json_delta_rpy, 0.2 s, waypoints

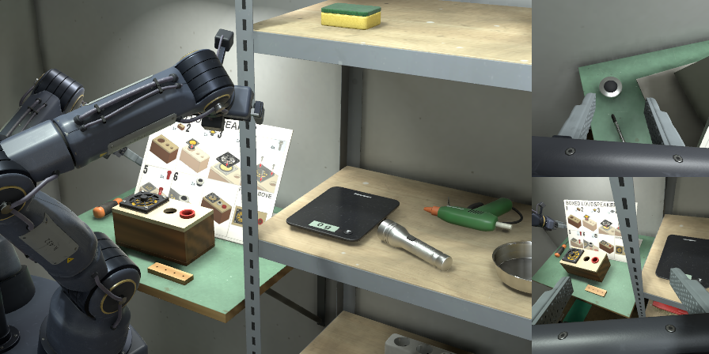R 299 -282 480, 72 48 -50, 51 -86 -9, 110. L 698 417 112, 70 -20 -69, -27 -96 1, 55. Base. Camera -610 -1095 876, 72 57 -39, 62 -79 -2

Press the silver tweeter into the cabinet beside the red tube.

{"right": {"position": {"x": 0.1, "y": 0.0, "z": -0.1}}, "left": {"position": {"x": 33.9, "y": 2.7, "z": -28.8}, "rotation": {"roll": 0.0, "pitch": -1.0, "yaw": 0.0}}, "base": {"forward": 0.1, "left": 0.0, "turn_left": 0.0}}
